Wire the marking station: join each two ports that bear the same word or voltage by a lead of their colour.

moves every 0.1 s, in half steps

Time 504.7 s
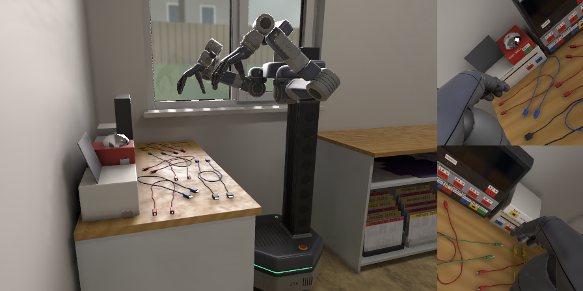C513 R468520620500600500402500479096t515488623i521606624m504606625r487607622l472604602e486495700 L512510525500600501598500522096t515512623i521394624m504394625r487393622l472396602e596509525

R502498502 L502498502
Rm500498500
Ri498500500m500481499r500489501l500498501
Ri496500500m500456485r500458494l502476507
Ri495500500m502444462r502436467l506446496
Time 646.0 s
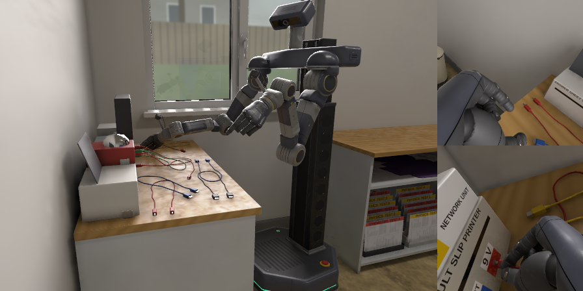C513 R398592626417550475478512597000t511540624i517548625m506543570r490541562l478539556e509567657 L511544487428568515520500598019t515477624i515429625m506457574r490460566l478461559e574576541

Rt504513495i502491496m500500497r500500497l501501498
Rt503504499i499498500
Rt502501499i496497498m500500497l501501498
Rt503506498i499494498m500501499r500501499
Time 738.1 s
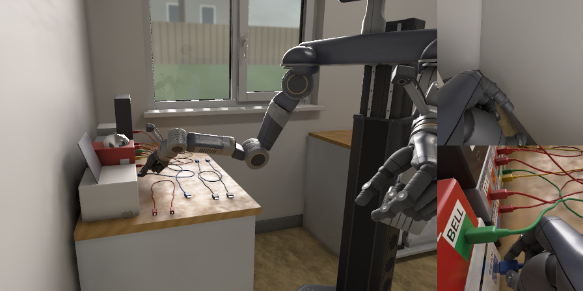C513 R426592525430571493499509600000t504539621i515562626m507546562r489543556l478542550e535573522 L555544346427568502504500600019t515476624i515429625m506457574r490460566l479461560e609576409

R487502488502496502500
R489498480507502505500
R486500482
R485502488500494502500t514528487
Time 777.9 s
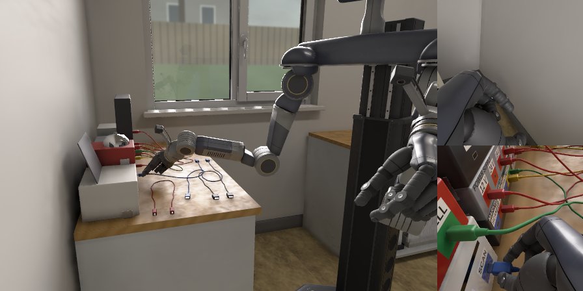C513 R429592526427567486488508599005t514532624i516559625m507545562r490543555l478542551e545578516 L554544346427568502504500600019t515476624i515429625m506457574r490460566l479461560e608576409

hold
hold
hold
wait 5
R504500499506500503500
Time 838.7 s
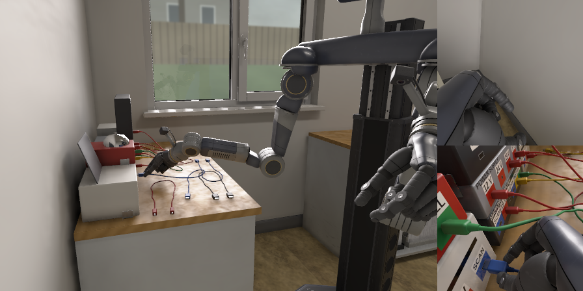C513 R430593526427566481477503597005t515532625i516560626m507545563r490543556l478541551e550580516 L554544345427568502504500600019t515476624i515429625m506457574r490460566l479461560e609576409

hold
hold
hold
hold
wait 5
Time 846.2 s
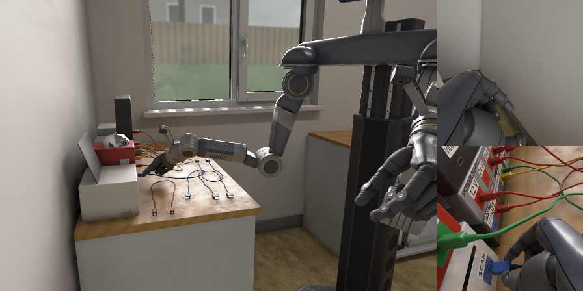C513 R429592526419557485493516599002t509536623i515562626m507545563r490543555l478542551e547579515 L555544346427568502504500600019t515476624i515429625m506457574r490460566l479461560e609576409

R493500491490500517500
R491498491494500513500
R495498493497500506500
hold
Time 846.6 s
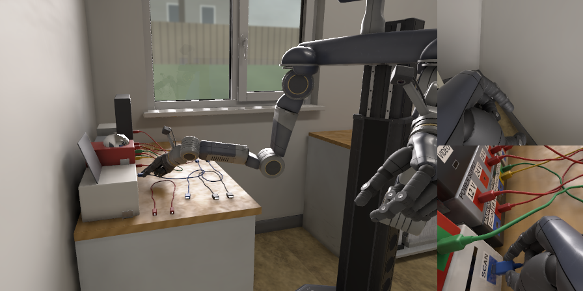C513 R428592525416551485494519598000t505539622i516562626m507545563r490543555l478542551e549579514 L554544346427568502504500600019t515476624i515429625m506457574r490460566l479461560e608576409

hold
Rt514535482i508457475
hold
hold
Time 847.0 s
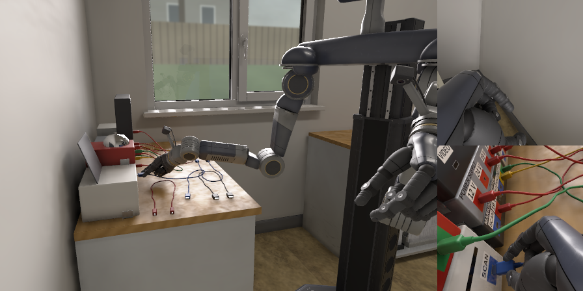C513 R428592525415551485494519598000t504540621i517562626m507545563r490543555l478542551e549579514 L554544346427568502504500600019t515476624i515429625m506457574r490460566l479461560e609576409

hold
hold
hold
hold
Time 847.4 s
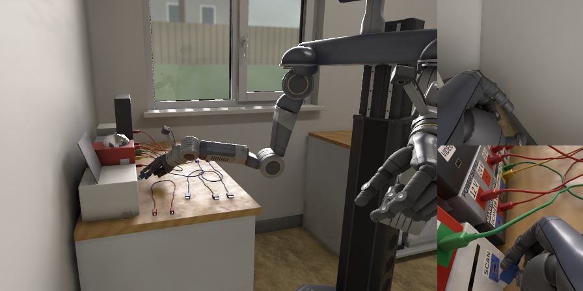C513 R428592524416551484493519598000t500554615i520533614m507545562r490543555l478542551e548579514 L554544345427568502503500600019t515476624i515429625m506457574r490460566l479461560e609576409

Rt524526490i504474484
Rt509505499i498507507m500499500
Rt509508497i499505506
Rt506482510i495524515m499497512r500497511l501497509
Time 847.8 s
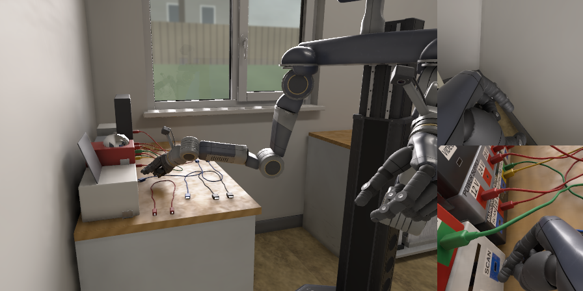C513 R428592524416551484493519598000t511559614i521529613m507547563r490543556l478542551e548579514 L554544345427568502504500600019t515476624i515429625m506457574r490460566l479461560e609576409

Rt507477510i499514508
R502500500t506474508i499507502
Rt508479504i500508502
Rt508478504i500508503
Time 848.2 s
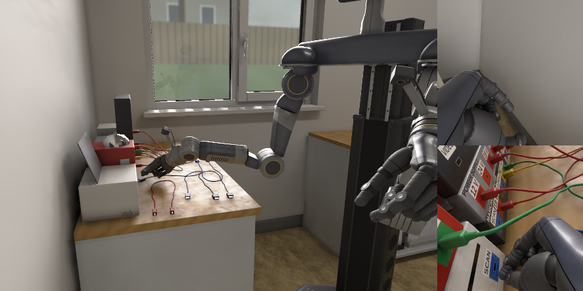C513 R428592524416551484493519598000t510544620i520533614m506543574r490540566l479539560e549579514 L554544345427568502504500600019t515476624i515429625m506457574r490460566l479461560e609576409

Rt509474505i500510505
Rt512475505
Ri500511506
Ri500511505
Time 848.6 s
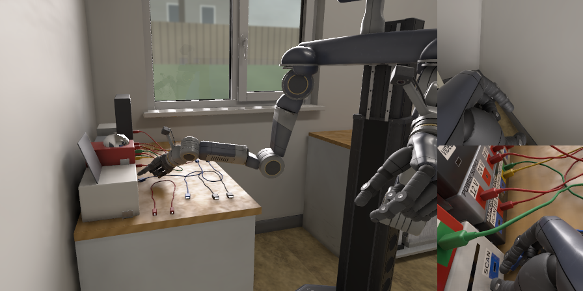C513 R428592524416551484493519598008t521520625i520542619m506543574r490540566l479539560e549579514 L554544345427568502504500600019t515476624i515429625m506457574r490460566l479461560e609576409

Ri500511504
Ri500511504
Ri501512503
Ri501512503
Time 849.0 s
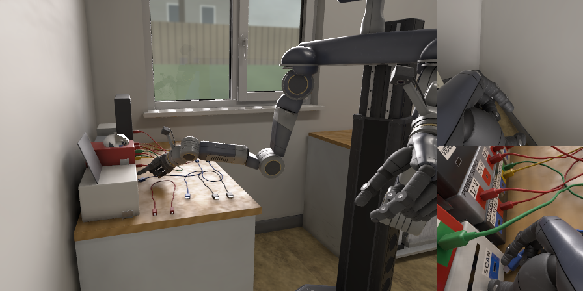C513 R428592524416551484493519598016t522519625i520556623m506543574r490540566l479539560e549579514 L554544345427568502504500600019t515476624i515429625m506457574r490460566l479461560e609576409

Ri501512502
Ri501512502
Ri500512501
hold
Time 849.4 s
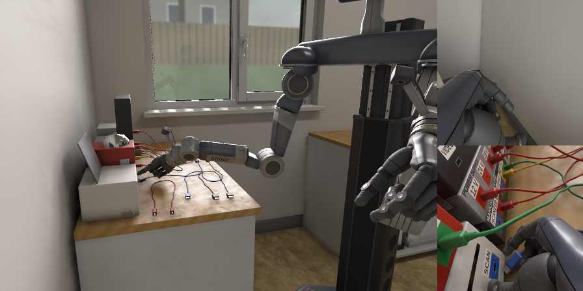C513 R428592524416551484493519598024t522519625i521571625m506543574r490540566l479539560e549579514 L554544345427568502504500600019t515476624i515429625m506457574r490460566l479461560e609576409

Ri500504500
hold
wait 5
R502498502502494500500
R503498506506488499500
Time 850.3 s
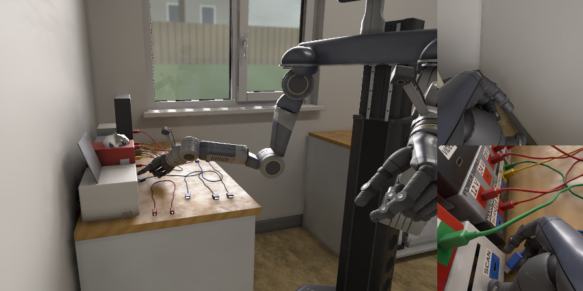C513 R428592524416551483491518598025t522519625i521574625m506543574r490540566l479539560e549580514 L554544345427568502504500600019t515476624i515429625m506457574r490460566l479461560e609576409

R507500509510480497500
R507500511515472496500
R508498513515468496500
R508498513515468496500
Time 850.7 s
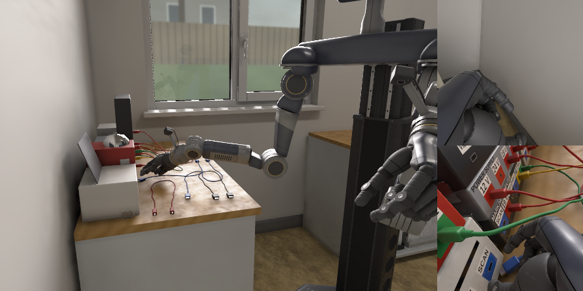C513 R429593526422556472473510596025t522519625i521574625m506543574r490540566l479539560e553580515 L554544345427568502504500600019t515476624i515429625m506457574r490460566l479461560e609576409

R506498513517468496500
R506500513517468496500
R504504513513468494500
R498506514511468491500e492494531
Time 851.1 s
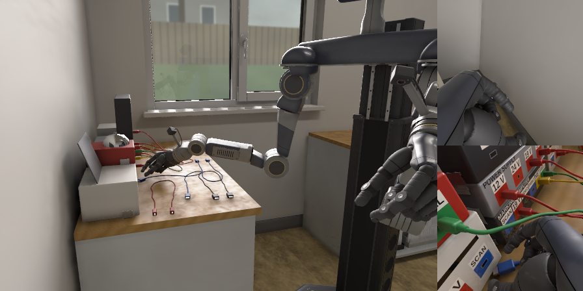C513 R430593528432562461451501587025t522519625i521574625m506543574r490540566l479539560e555580518 L554544345427568503504500600019t515476624i515429625m506457574r490460566l479461560e609576409

R494508515509466491500
R494510517510466489500
R494518513507472491500
R495524509505478495500
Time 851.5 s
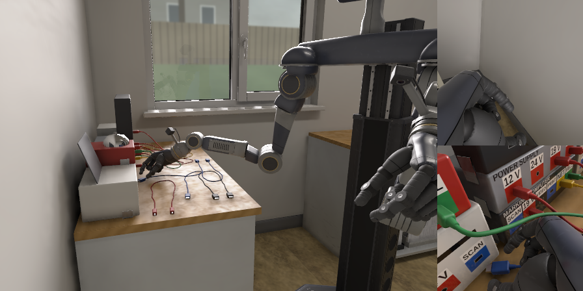C513 R429597531447570451432500573025t522519625i521574625m506543574r490540566l479539560e551578526 L554544346427568502504500600019t515476624i515429625m506457574r490460566l479461560e609576409

R497520506503486496500
R499514504500494498500
R502506500500498500500
R502500500
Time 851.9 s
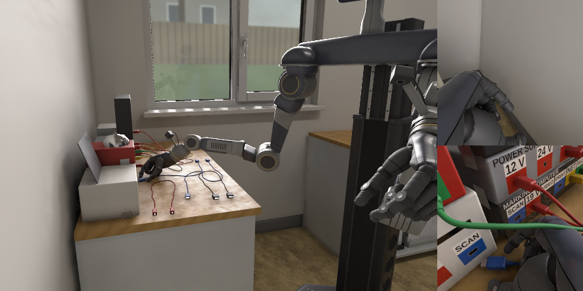C513 R428600532452571449427500568025t522519625i521574625m506543574r490540566l479539560e549577528 L554544346427568502504500600019t515476624i515429625m506457574r490460566l479461560e608576409

hold
hold
R500498498
R499498496
hold
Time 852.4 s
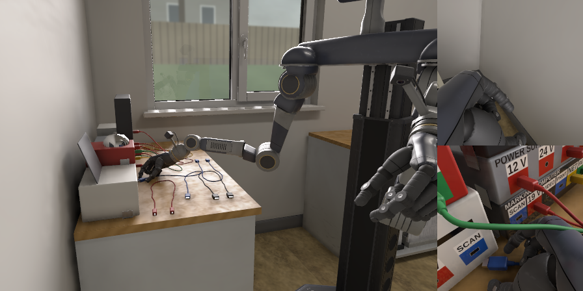C513 R428600532452571449427500568025t522519625i521574625m506543574r490540566l479539560e549577528 L554544346427568502504500600019t515476624i515429625m506457574r490460566l479461560e609576409

hold
hold
Rt498514500i500495501
Rt499522497i501488498
Rt500527493
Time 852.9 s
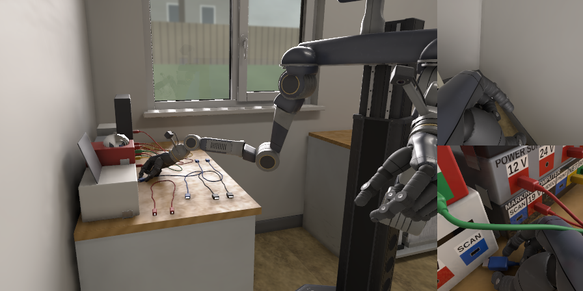C513 R428600532452571449427500568006t521534624i522566625m506543574r490540566l479539560e549577528 L554544346427568502504500600019t515476624i515429625m506457574r490460566l479461560e609576409

Rt500527490i501488497
Rt502525488i500489496
Rt502525486i500488496
Rt503525485
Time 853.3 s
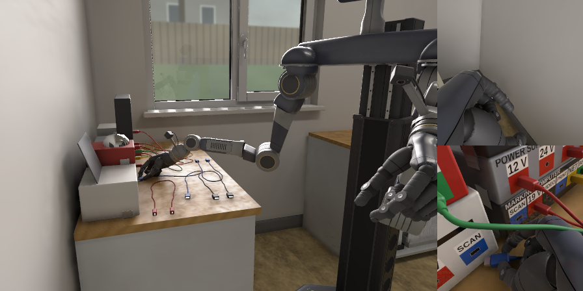C513 R428600532452571449427500568000t520545619i525572625m506543574r490540566l479539560e549577528 L554544346427568502504500600019t515476624i515429625m506457574r490460566l479461560e609576409

Rt504524484
Rt503521487i497485497
Rt504518489
hold
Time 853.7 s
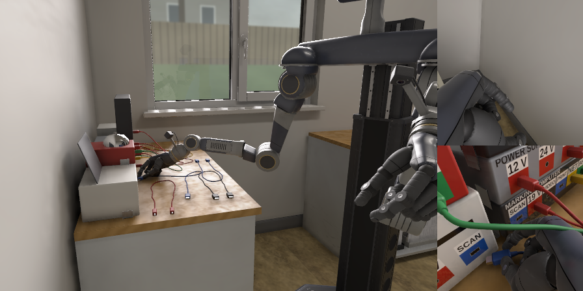C513 R428600532452571449427500568000t521550616i525576626m506543574r490540566l479539560e549577528 L554544346427568502504500600019t515476624i515429625m506457574r490460566l479461560e609576409

hold
R506498497500506500500
R513496496500516500500
R517496490500528500500
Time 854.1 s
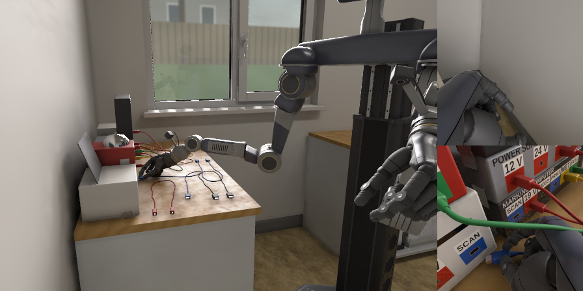C513 R429600531448571453433500574000t522551616i524576626m506543574r490540566l479539560e550578526 L554544346427568502504500600019t515476624i515429625m506457574r490460566l479461560e609576409

R522496485500538500500t505515490
R519496482500542500500t506515490
R512498484500544502500t507515490
R510498483500544502500
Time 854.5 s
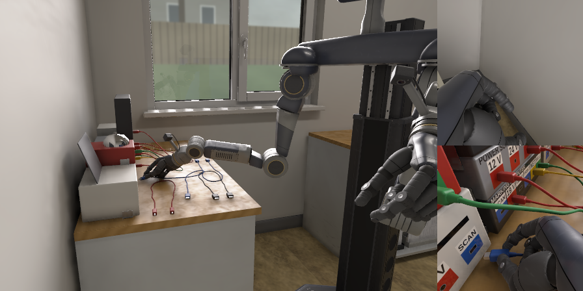C513 R432600528436571471459500591000t528551616i524576626m506543574r490540566l479539560e554580518 L554544345427568502504500600019t515476624i515429625m506457574r490460566l479461560e609576409

R508498483500544500500t502515490
R508498483500546500500t497515491
R508498483500544500500
R506500485500532500500e470492500
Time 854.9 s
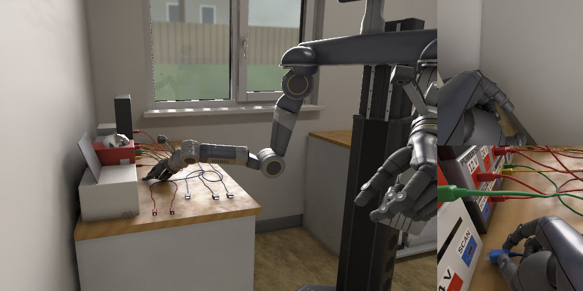C513 R434600525430571493490500600000t526551616i524576626m506543574r490540566l479539560e549580515 L554544345427568502504500600019t515476624i515429625m506457574r490460566l479461560e609576409

R501500490500520502500
R503500496
R503500496500502500500
R502500500
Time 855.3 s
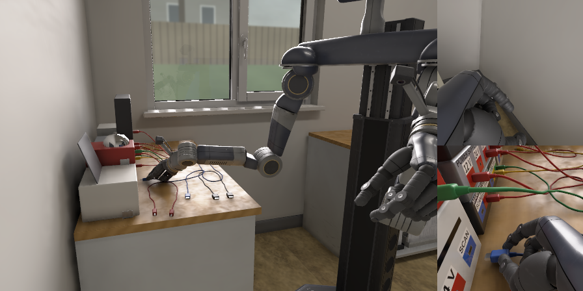C513 R434600524429571498497500600000t525551616i524577626m506543574r490540566l479539560e546579515 L554544346427568502504500600019t515476624i515429625m506457574r490460566l479461560e609576409

hold
hold
Rt500498499i500499500
Rt501483504i500499500
Rt502480505i500499500
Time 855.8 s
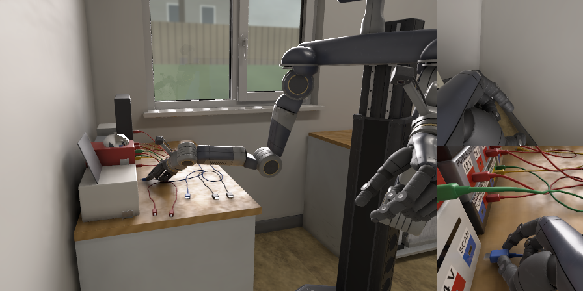C513 R434600524429571498497500600000t526547617i524577626m506543574r490540566l479539560e546579515 L554544345427568502504500600019t515476624i515429625m506457574r490460566l479461560e609576409

Rt502478505
Rt497485504i500501500
Rt495491503
hold
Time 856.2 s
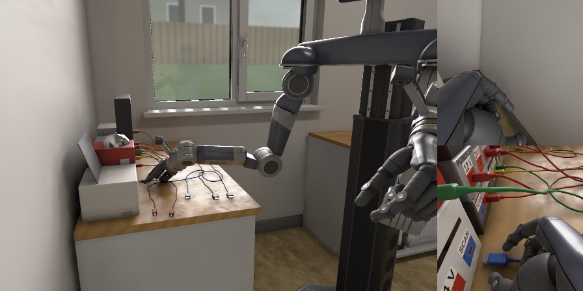C513 R434600524429571498497500600021t524524623i524576626m506543574r490540566l479539560e546579515 L554544345427568502504500600019t515476624i515429625m506457574r490460566l479461560e608576409

Rt497498502
hold
Rt499499501
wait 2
R499494504t494505500i491495499
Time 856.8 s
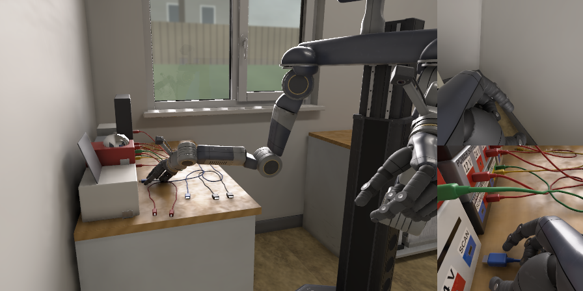C513 R434600524430571498497500600023t521522625i524577626m506543574r490540566l479539560e546579515 L554544345427568502504500600019t515476624i515429625m506457574r490460566l479461560e608576409

R499490510500496500500i491492499
R504486519500482502500i493491499
R509486523499468504500i498498499
R511488522497462506500t499507498i500495499m500500499r500500499l500500499
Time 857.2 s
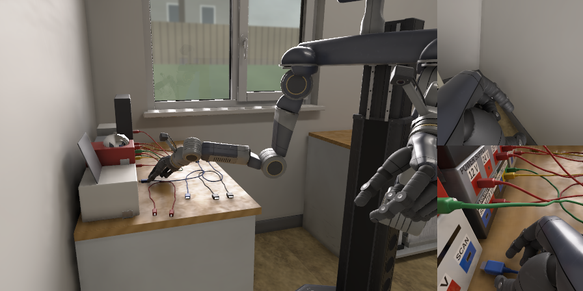C513 R434598528430570486480500598015t516527625i515569625m506543574r490540566l479539560e551580516 L554544346427568503504500600019t515476624i515429625m506457574r490460566l479461560e608576409

R510492517499464504500t500503500i500497500m501500500l501500500
R506496513499472504500t500501500l501500500
R505496509499482504500i500497501m500500501l500500501
Rt500505499i500495499m499500500l500500499
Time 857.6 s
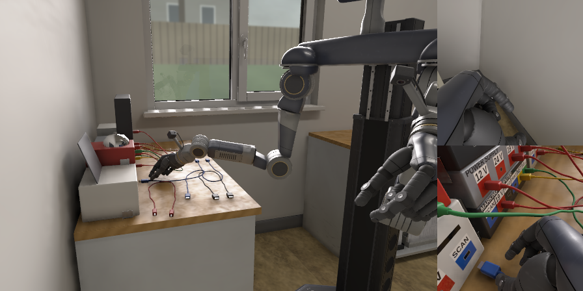C513 R435597530432568473463500593010t515529624i515566626m506543574r490540566l479539560e557581516 L554544345427568502504500600019t515476624i515429625m506457574r490460566l479461560e608576409

R502498502500498500500t499500500i500498500m499500500l499500500
Rt500499500
Rr500500501
R502500498500502500500l501500500
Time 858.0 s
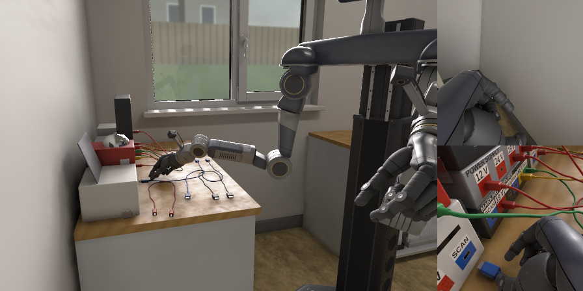C513 R435597530432568473463500593009t515530624i516564625m506543574r490540566l478539560e557581516 L554544345427568502504500600019t515476624i515429625m506457574r490460566l479461560e608576409

R503502492496512497500l501500500
R502504488492522497500
R500506488492524497500
R497508492495520495500
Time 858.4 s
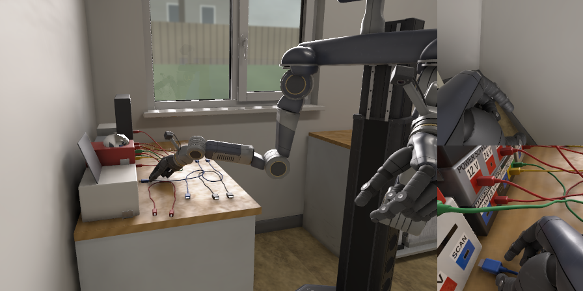C513 R435599528430569480477505597010t515529624i516564625m506543574r490540566l479539560e554581515 L554544345427568502504500600019t515476624i515429625m506457574r490460566l479461560e608576409

R497508495497510495500
R500508500
hold
Ri499501500
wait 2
Rt500505500i500496500
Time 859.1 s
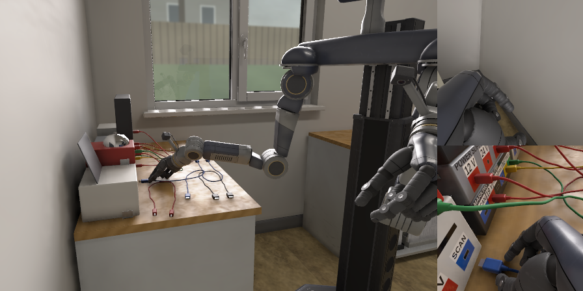C513 R435599527431569481479506598009t515529624i516564625m506543574r490540566l479539560e552580515 L554544345427568502504500600019t515476624i515429625m506457574r490460566l479461560e609576409

hold
Ri500496500
R502504498498500500500t500504500i500495500
Rt500504500i500495500
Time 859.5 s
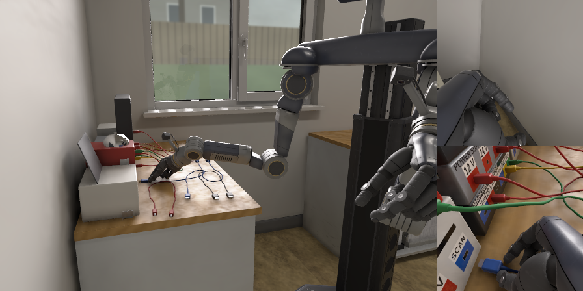C513 R435599528430569481480506598002t515534624i516560626m506543574r490540566l479539560e552580515 L554544345427568503504500600019t515476624i515429625m506457574r490460566l479461560e608576409

Ri500495500
Rt499504500i500494500
Rt499504500i500495500
hold
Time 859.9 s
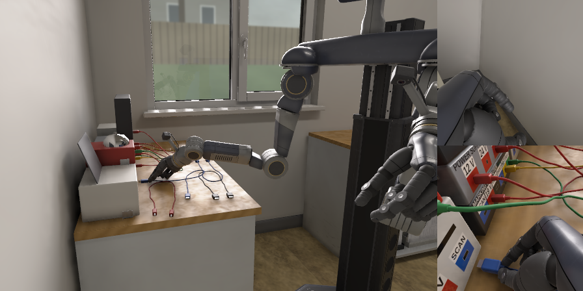C513 R435599528430569481480507598000t515538625i516555626m506543574r490540566l479539560e552580515 L554544345427568502504500600019t515476624i515429625m506457574r490460566l479461560e608576409

Rt501507498i502491497r500500499
Rt501516494i503482493m501500497r500500497l500500497
Rt501510497i502489496
Rm500500497r500500497
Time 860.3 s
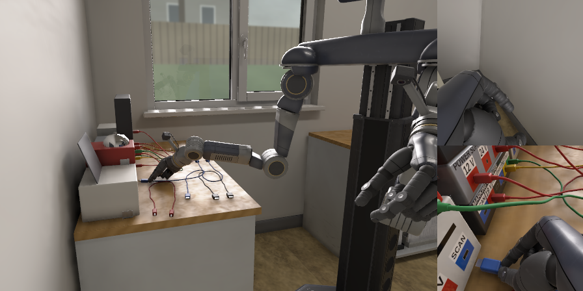C513 R435599527430569481480507598000t515539625i516553626m506543572r490540564l479539557e552580515 L554544345427568502504500600019t515476624i515429625m506457574r490460566l479461560e608576409

Rm500500498r500501498l500501498
Rt500509497
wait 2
R502500500t500506498i501492498l500499501
R502498500t500498499i500502499m500500502r500499502l500500501
R502498500t499488500i498513500m500500504r500499503l501499503
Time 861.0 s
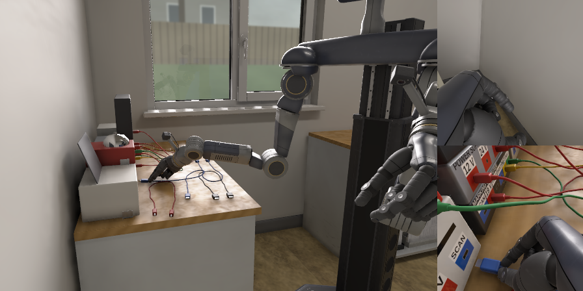C513 R435599527431569480480507598000t516537624i517554626m506543571r490541563l478540556e553580515 L554544345427568502504500600019t515476624i515429625m506457574r490460566l479461560e608576409

R502496500t499485500i498517499m500500504r500499503l501499503
Rt500486500i498517499
R502496500502500500500t500493500i499513499r500500501
R500494500504500503500i499509499l500500501
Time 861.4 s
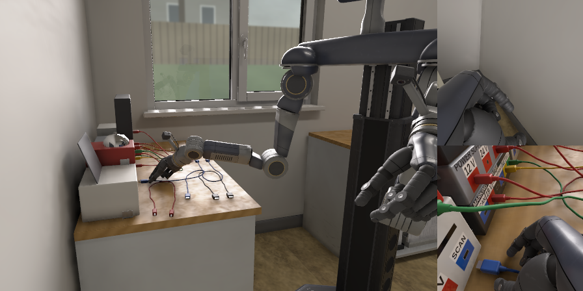C513 R435599527431569481479506598020t515523624i515573625m506543574r490540566l479539559e553580515 L554544345427568502504500600019t515476624i515429625m506457574r490460566l479461560e608576409

R496492497506498503500i500501500
R492494497508496503500i500497501
R492496497509494505500i500495501
R496498497
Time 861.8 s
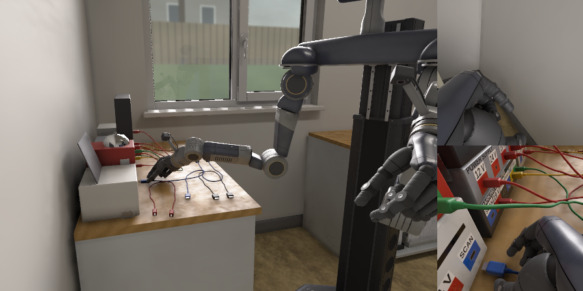C513 R433598527429568483476500597020t515523625i515572625m506543574r490540566l479539560e552580515 L554544345427568502504500600019t515476624i515429625m506457574r490460566l479461560e608576409

Ri500498500
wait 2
R498502500500496500500t500505500i500495500
R494504499500494500500
R496506501t500505500i500495500
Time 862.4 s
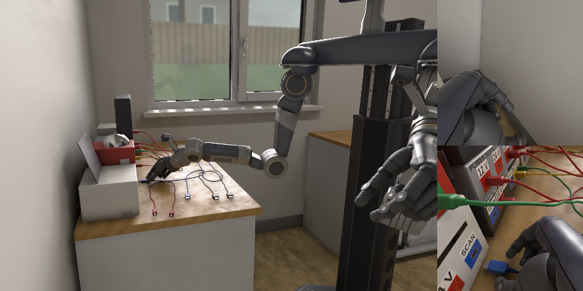C513 R432599526430568481474500597014t515526625i515568625m506543574r490540566l479539560e552580516 L554544345427568502504500600019t515476624i515429625m506457574r490460566l479461560e608576409

R498504500t500505500i500495500
Rt500505500i500495500
Ri501495500
Rt500505500i501494500
